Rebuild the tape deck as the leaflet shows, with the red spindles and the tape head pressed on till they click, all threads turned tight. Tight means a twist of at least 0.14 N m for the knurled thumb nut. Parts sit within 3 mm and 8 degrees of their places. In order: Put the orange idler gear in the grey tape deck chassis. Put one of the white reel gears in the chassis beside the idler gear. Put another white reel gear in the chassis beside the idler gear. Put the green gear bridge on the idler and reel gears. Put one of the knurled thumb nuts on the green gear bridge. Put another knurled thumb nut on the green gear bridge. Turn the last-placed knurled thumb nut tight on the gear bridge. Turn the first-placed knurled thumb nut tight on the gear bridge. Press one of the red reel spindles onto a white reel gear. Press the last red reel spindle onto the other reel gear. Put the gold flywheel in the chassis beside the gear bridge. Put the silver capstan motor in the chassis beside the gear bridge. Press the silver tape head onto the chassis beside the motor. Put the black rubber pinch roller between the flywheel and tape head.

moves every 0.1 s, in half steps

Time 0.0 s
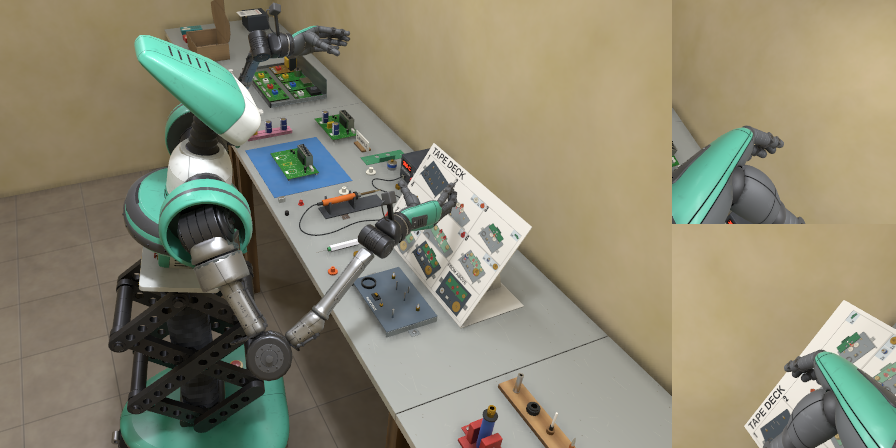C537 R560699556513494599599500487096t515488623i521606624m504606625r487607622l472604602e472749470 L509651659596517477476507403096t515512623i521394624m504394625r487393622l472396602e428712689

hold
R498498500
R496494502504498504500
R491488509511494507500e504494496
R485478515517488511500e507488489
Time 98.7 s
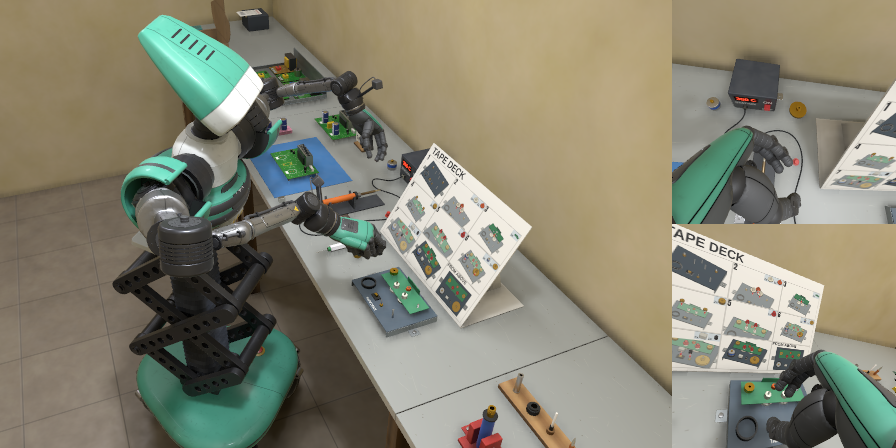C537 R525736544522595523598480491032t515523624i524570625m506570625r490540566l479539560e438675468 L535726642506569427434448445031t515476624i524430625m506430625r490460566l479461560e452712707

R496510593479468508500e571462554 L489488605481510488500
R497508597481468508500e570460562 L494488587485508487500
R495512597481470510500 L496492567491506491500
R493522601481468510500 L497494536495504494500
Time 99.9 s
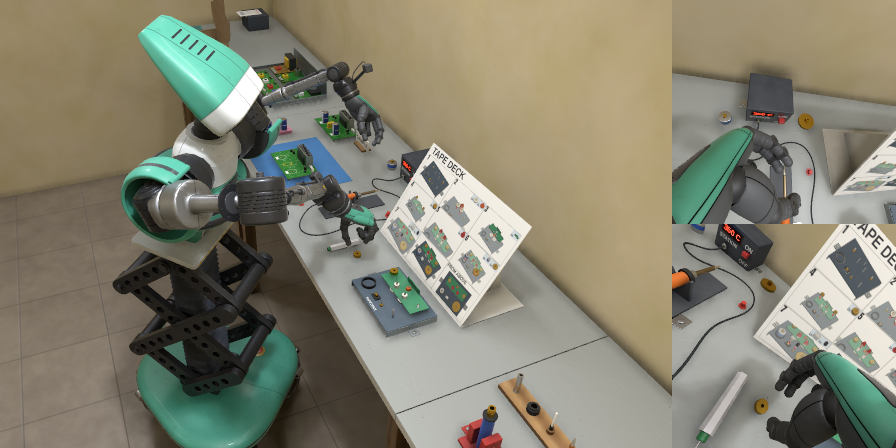C537 R522757580500600499592500539032t515523624i524570625m506570625r490540566l479539560e470671499 L533723659507560421427449454031t515476624i524430625m506430625r490460566l479461560e438722704

R498498498502500500500
hold
hold
hold
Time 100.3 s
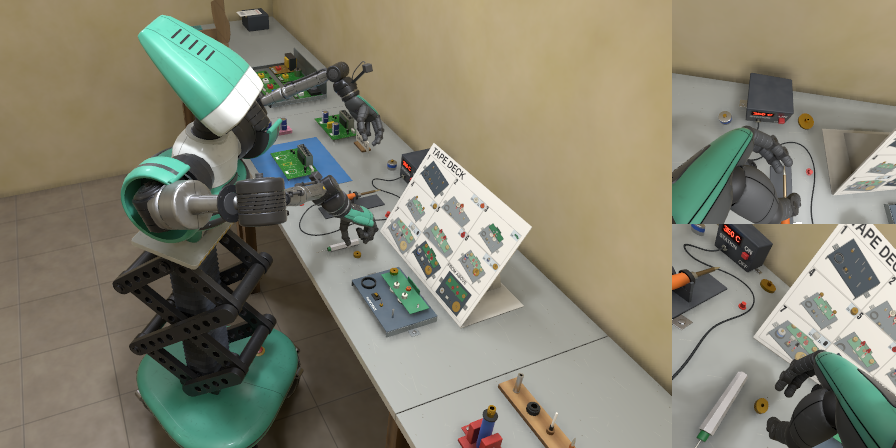C537 R522757579500600500592500539032t515523624i524570625m506570625r490540566l479539560e470671498 L533723659507560421427449454031t515476624i524430625m506430625r490460566l479461560e438722704

R500500502e505528488
Re505560471
Re505580465
Re501576472
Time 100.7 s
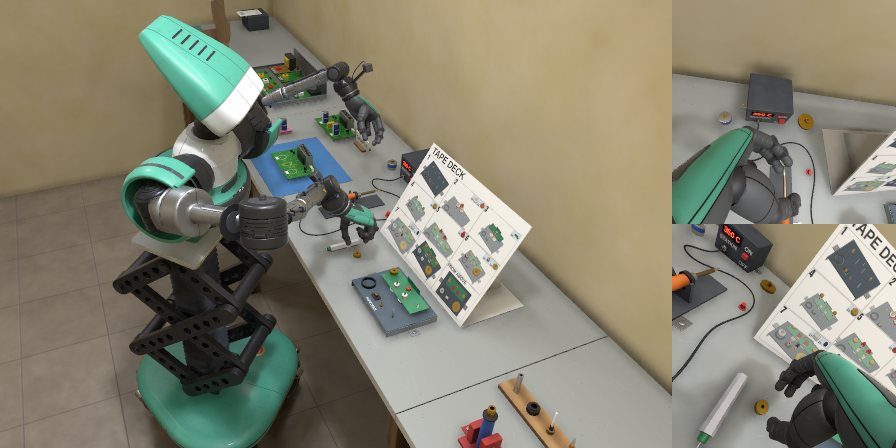C537 R522756580500600500592500539032t515523624i524570625m506570625r490540566l479539560e470681494 L533723659507560421427449454031t515476624i524430625m506430625r490460566l479461560e438722704

Re500578476
Re498578482
Re495580486
Re495570492
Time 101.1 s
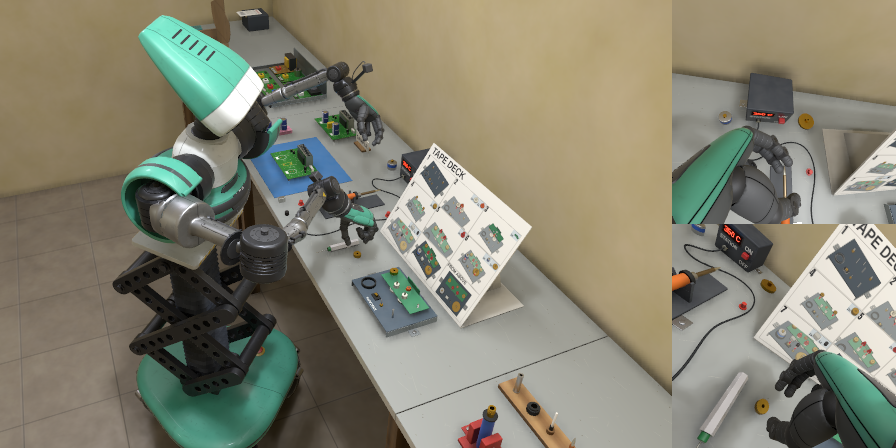C537 R522756580500600500592500539032t515523624i524570625m506570625r490540566l479539560e470697490 L533723659507560421427449454031t515476624i524430625m506430625r490460566l479461560e438722704

hold
hold
hold
hold
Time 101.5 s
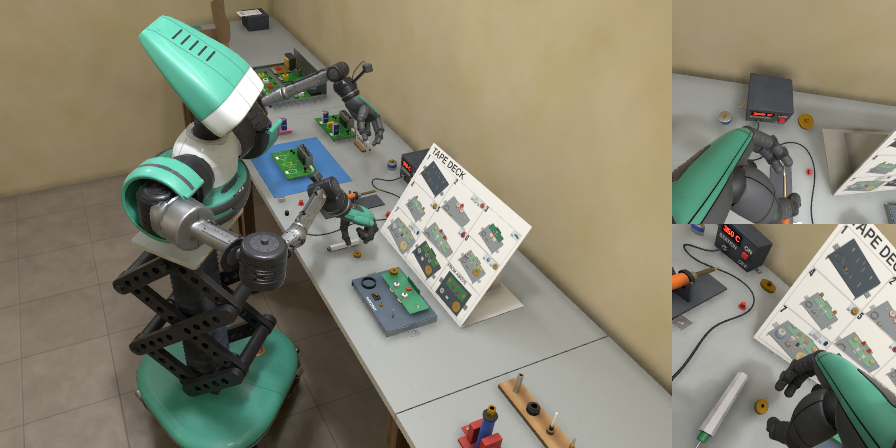C537 R522757579500600500592500539032t515523624i524570625m506570625r490540566l479539560e470702489 L533723659507560421427449454031t515476624i524430625m506430625r490460566l479461560e438723704

R501520506
R505540510
R505552510
R505548506
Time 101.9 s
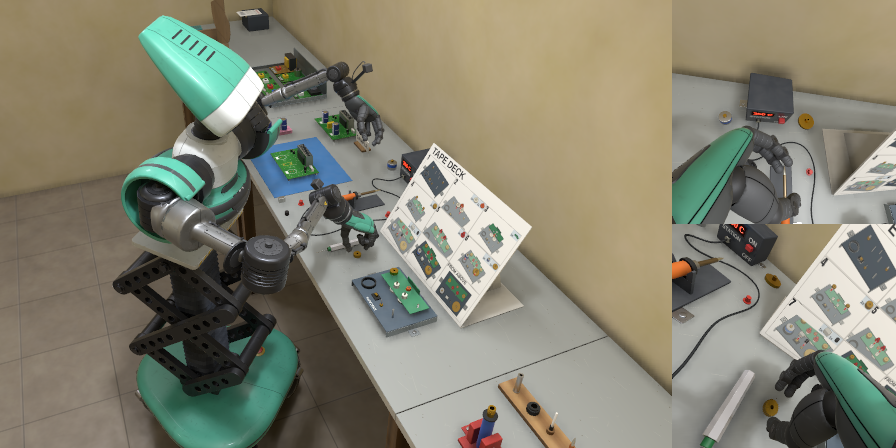C537 R523764581500600500592500539032t515523624i524570625m506570625r490540566l479539560e470705491 L533723659507560421427449454031t515476624i524430625m506430625r490460566l479461560e438723704

R502538504
R500526502
R498518500
R500512500
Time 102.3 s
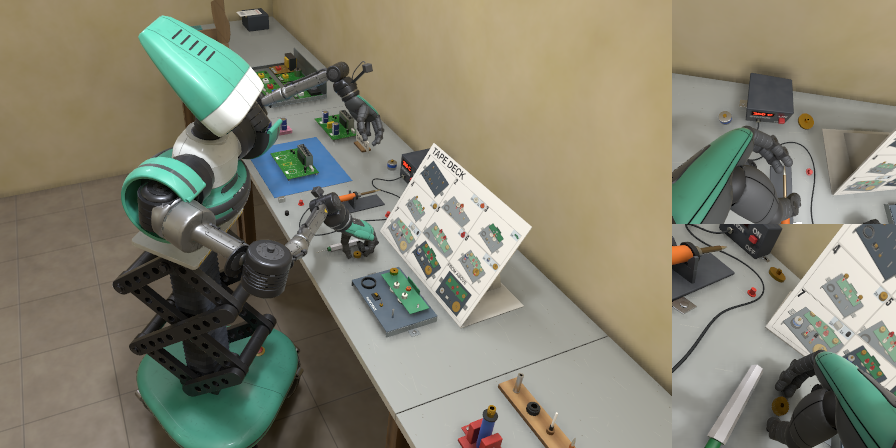C537 R523770582500600500592500539031t515523624i524570625m506570625r490540566l479539560e470709492 L533723659507560421427449454031t515476624i524430625m506430625r490460566l479461560e438723704

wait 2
Ri500501500
hold
Rt500503500i500498500m500498500
R500502498t500505500i500496500m500496500
hold
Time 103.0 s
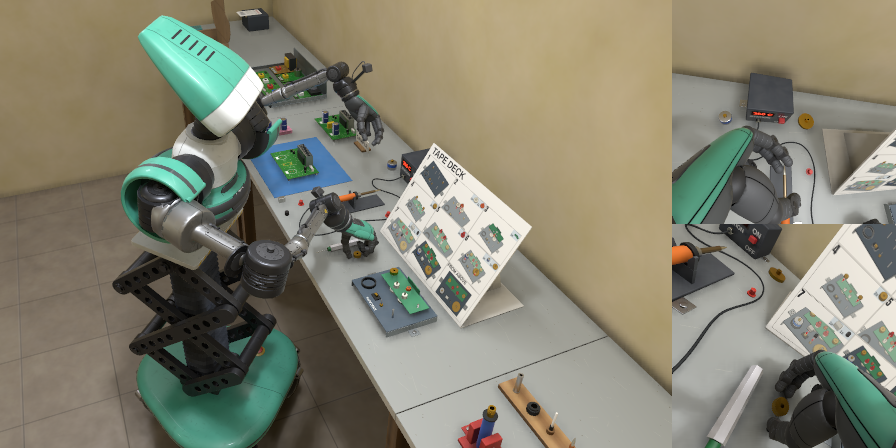C537 R523770582500600500592500539029t515524624i524568625m506568625r490540566l479539560e470709492 L533723659507560421427449454031t515476624i524430625m506430625r490460566l479461560e438723704

R500500498t500505500i500495500m500495500
Rt500505500i500496500m500495500
Rt500505500i500496500
Rt500505500i500495500m500495500
